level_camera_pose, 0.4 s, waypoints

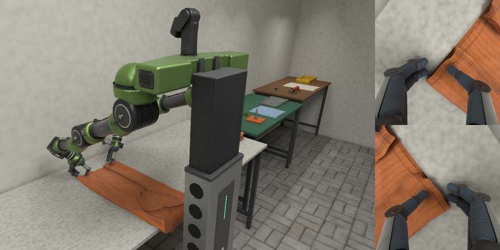R -456 848 1511, -32 94 -14, -34 3 94, 37, tips 0 -28 146, 12 27 147, -12 26 146. L -580 848 1358, 5 94 34, 100 -3 -6, 37, tips 0 28 145, 12 -27 146, -12 -27 147. Base. Camera 1670, 1 36 93, 100 -3 0
R386712628468594486466503594037t500500500i500500500m500500500 L355712589505594534600497494037t500500500i500500500m500500500 B500500500

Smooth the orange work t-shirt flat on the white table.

R386713627469594486466503594008t500520493i500485496m500486496 L356713589505594534600497494009t500480494i500514496m500515496
